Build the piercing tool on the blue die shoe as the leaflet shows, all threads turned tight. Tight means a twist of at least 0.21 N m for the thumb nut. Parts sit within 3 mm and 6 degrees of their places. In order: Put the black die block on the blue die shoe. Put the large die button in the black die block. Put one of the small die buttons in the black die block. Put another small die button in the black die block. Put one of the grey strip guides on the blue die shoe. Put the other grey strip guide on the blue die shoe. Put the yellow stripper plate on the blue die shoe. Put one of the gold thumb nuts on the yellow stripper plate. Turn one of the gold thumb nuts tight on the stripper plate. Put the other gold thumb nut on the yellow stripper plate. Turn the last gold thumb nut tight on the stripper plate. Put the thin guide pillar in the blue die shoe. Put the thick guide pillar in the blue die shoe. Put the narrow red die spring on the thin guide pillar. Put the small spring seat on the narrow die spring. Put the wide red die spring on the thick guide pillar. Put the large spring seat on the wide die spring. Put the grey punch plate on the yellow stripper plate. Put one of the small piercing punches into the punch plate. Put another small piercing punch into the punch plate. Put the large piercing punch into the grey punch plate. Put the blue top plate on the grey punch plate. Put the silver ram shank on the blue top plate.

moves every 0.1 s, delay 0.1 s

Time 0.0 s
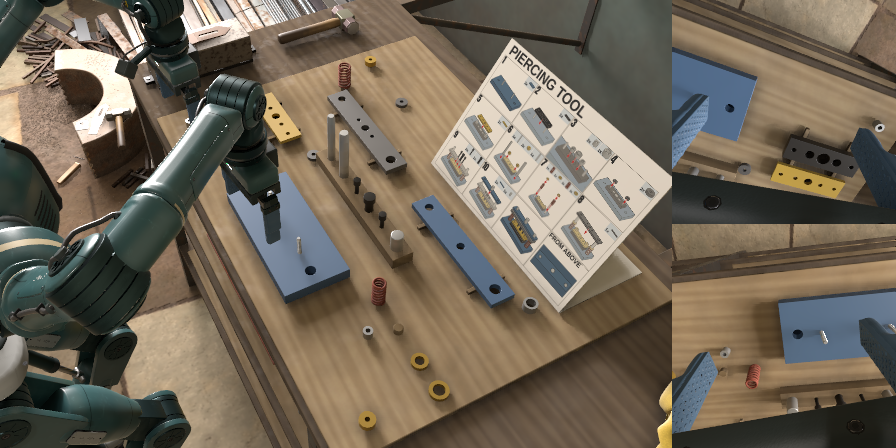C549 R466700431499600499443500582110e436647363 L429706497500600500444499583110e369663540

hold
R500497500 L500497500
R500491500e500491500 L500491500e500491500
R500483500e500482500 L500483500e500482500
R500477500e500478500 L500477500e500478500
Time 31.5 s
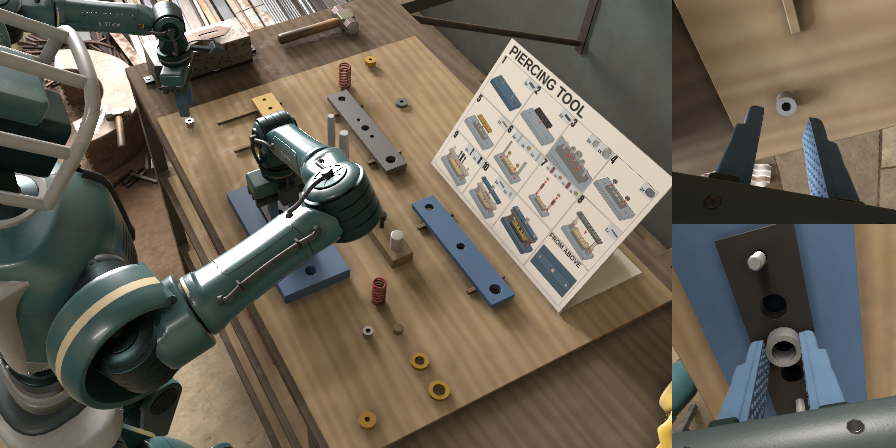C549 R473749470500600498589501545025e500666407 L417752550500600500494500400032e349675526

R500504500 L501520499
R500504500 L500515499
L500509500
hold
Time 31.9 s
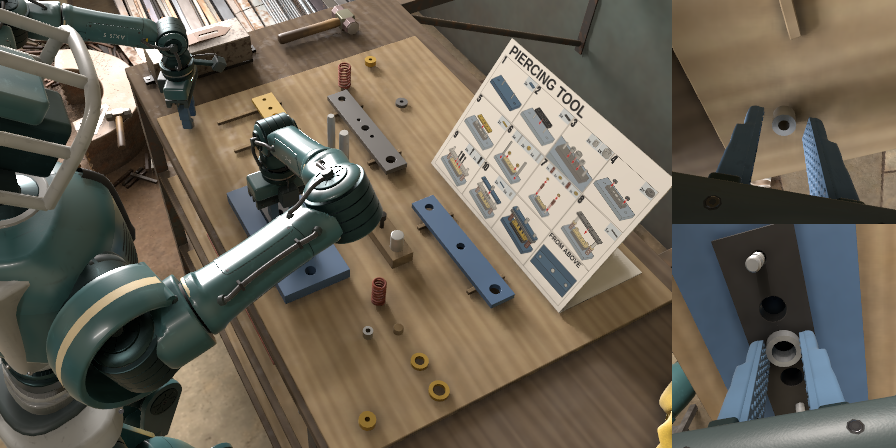C549 R473750470500600498589501545025e500666408 L417759550500600500494500400032e350677527

hold
R500500500500500500510 L499500500500500500468
R500500500500500500508
hold
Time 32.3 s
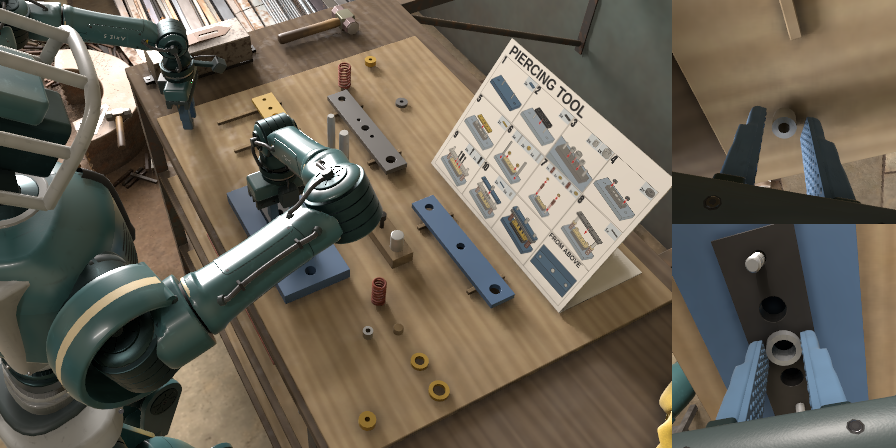C549 R473750470500600498589501545033e500666408 L417759550500600500494500400017e350677527

hold
hold
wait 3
R500495499 L500495500
R501488498500501500500 L501488500
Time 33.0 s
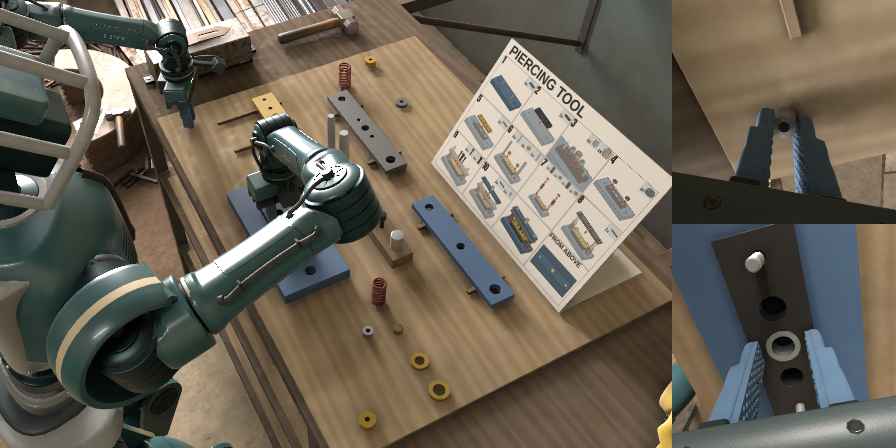C549 R473750470500600498589501545033e500666407 L417759550500600500494500400016e350677527

R506482491500503500500 L502479498500502500500
R513480483500505500500 L503472496500504500500
R520482472500507500500 L507465490500505500500e499485498
R526487462500509500500 L511460484499507500500
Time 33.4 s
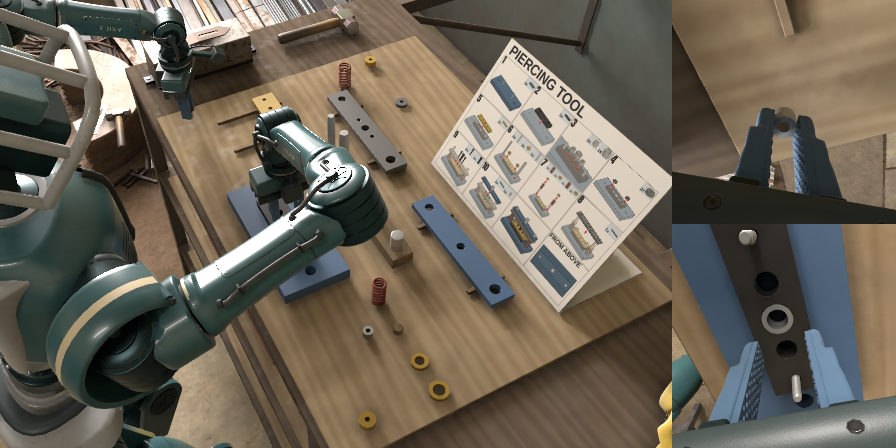C549 R477742465500600498592501540033e504661398 L418749549501600501490501401016e349673526

R531493455500512500500 L518461475499509501500
R534497452500514500500e515494446 L525466467500510501500
R535499451500515500500e511496444 L529473462500511500500
R534500451500514500500e508501443 L530480458500512500500
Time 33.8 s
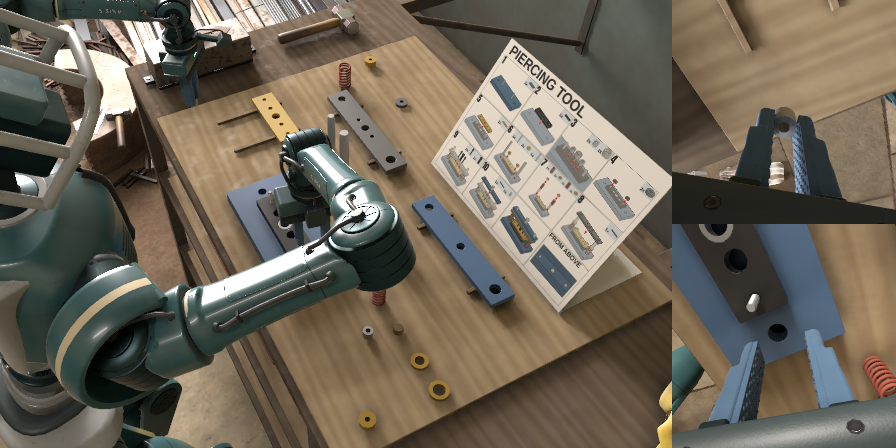C549 R491739444500600499598500522033e511658374 L427733537500600501476501403016e354666526

R533502452500513500500e504505444 L532488457500513500500
R532504455500512500500e502513446 L533493456499513500500
R527507461500510500500e500520455 L533496455499513500500
R522511468500508500500e498518465 L533498455500513499500
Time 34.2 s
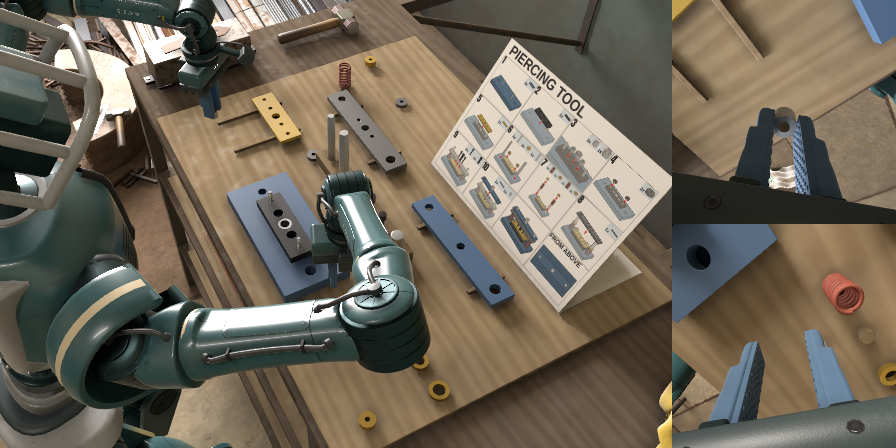C549 R505741424499600500600501502033e511664350 L440727517500600500457500410016e369661524

R515515478499505499500e499515479 L533501456500513499500
R509516488499503499500e500512490 L533502456499513500500
R504513495e501510496 L533505456499512500500
R502508499e501507498 L532509456500511500500
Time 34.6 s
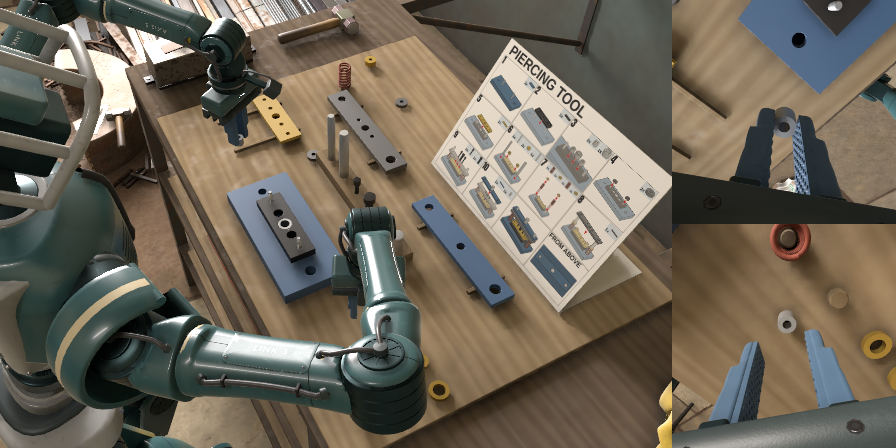C549 R511747415500600499600500495033e511670344 L456728495500600500438500421016e387660519

Re501504499 L530515459500510499500
L526521465500509499500
L520526475500507500500
L513528483500505500500
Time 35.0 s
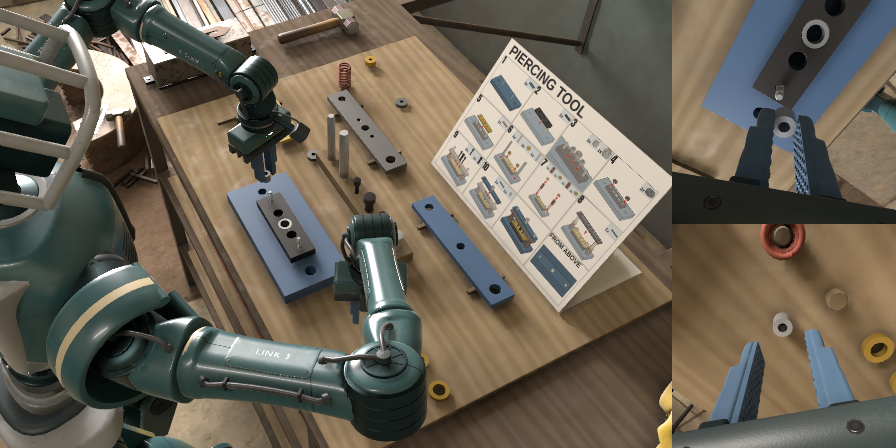C549 R511748415500600499600500495033e511671344 L467736480500600500429500430016e403664512

L507525491500503499500
R499500500 L503520497500502499500
L500513499
L500507500
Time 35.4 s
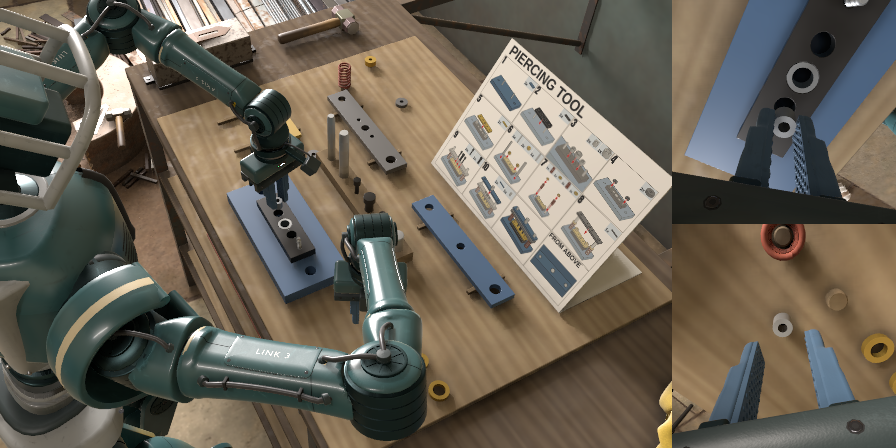C549 R511748415500600499600500495033e511671344 L469746477500600500426500433016e407669511

hold
L500500500
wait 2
L499502500
L499504501
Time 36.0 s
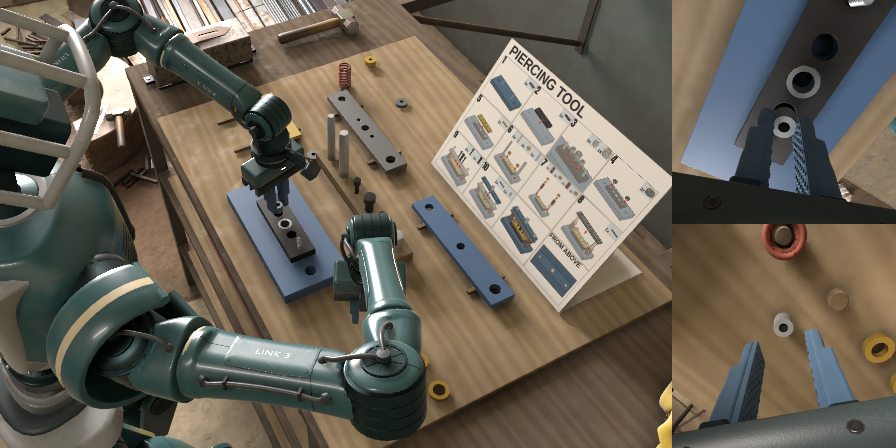C549 R511748415500600499600500495033e511671344 L469747476500600500426500433016e407669511

L499504501
hold
L500502500
L500503500
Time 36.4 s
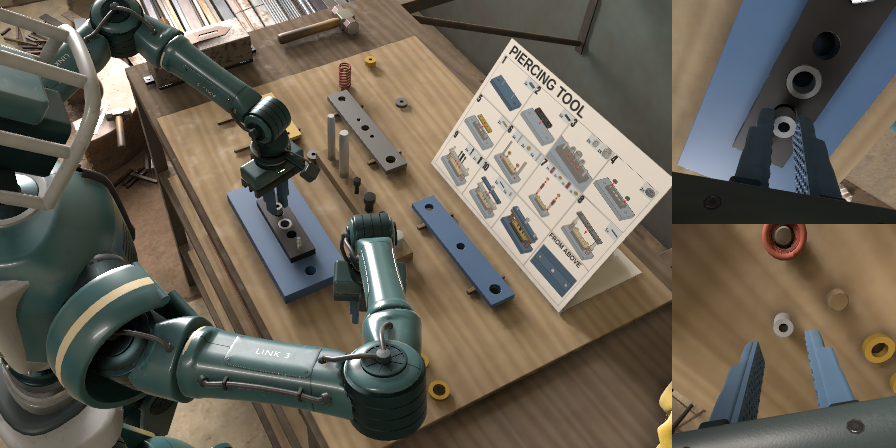C549 R511748415500600499600500495033e511671344 L469748477500600500426500433016e407670512

L500503500
L500503500
hold
hold
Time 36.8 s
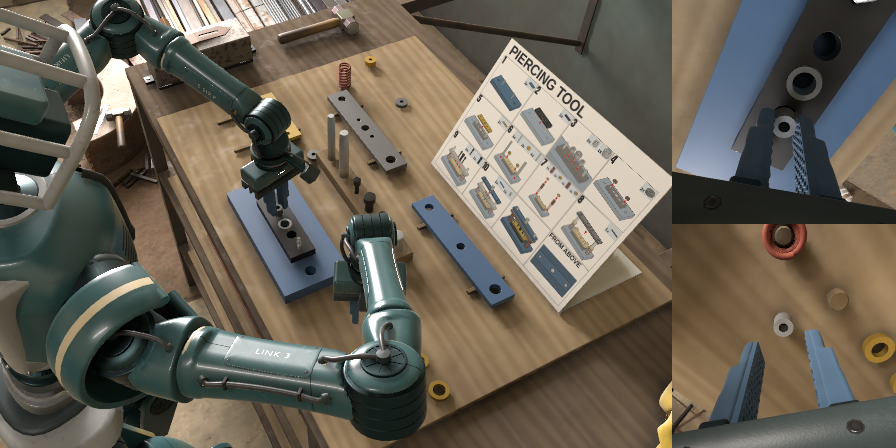C549 R510748415500600499600500495033e511671344 L469749477500600500426500433016e407670512

L500501500498501499500
L500499500496501498500
L500499500497500498500
hold
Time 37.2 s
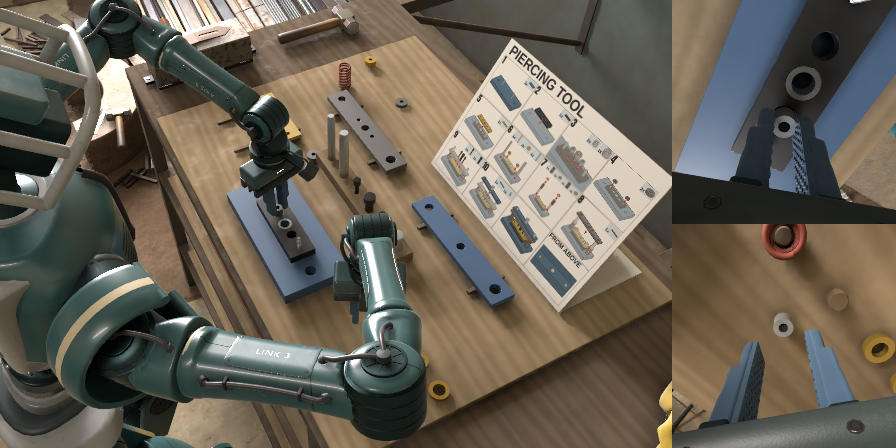C549 R511748415500600499600500495033e511671344 L469749477502600496425499433016e405671513

hold
hold
L500502500
L500503500
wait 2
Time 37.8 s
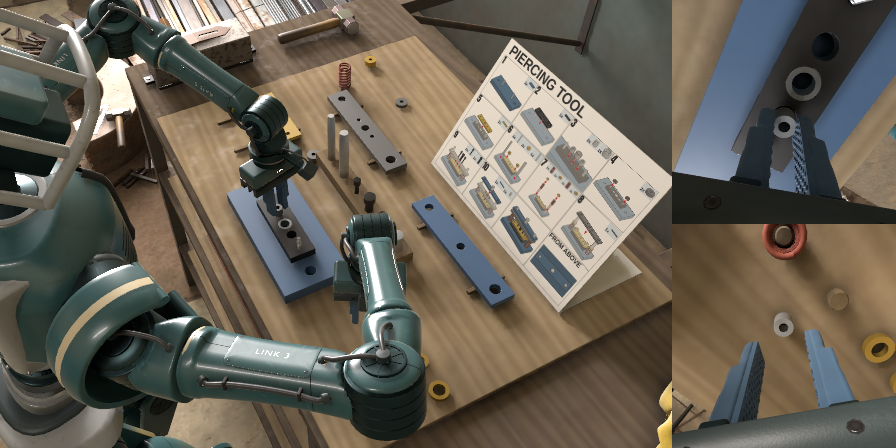C549 R510748415500600499600500495033e511671344 L469749477503600497425500433016e405671513

L500503500
hold
hold
hold
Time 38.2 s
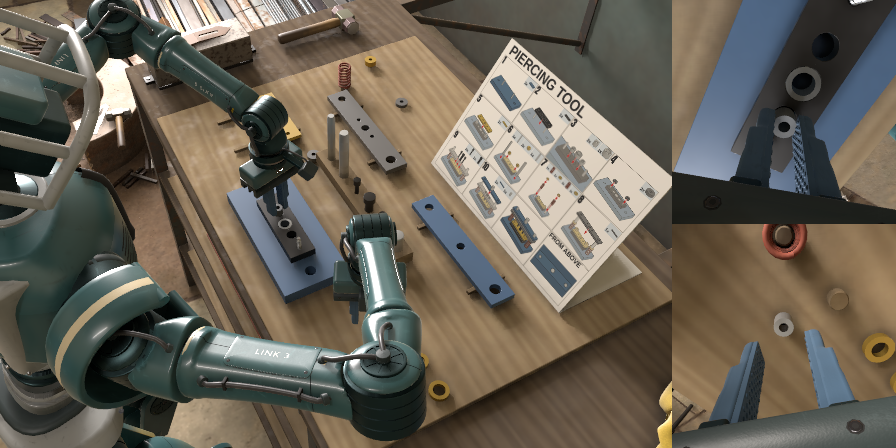C549 R510748415500600499600500495033e511671344 L469749476503600497425500433016e405671513

L499503500
L499503501
L501503501
hold
L500503500
hold
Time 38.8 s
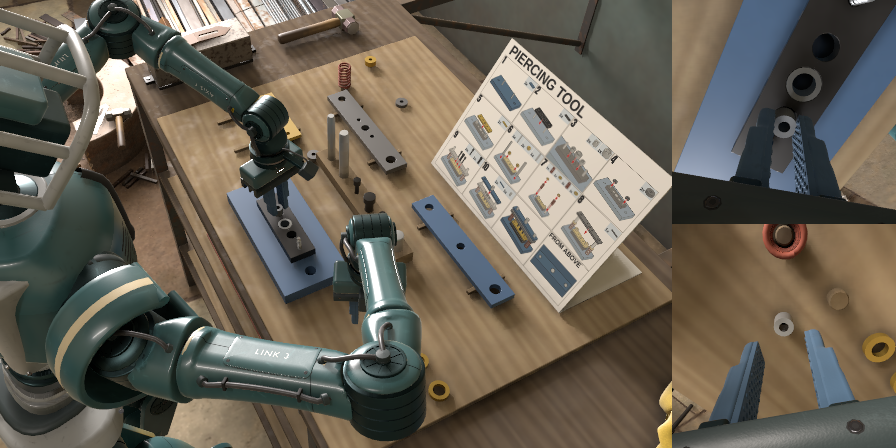C549 R510748415500600499600500495033e511671344 L469749477502600497425499433016e405671513

L500502499
L499502499
L498503499
hold
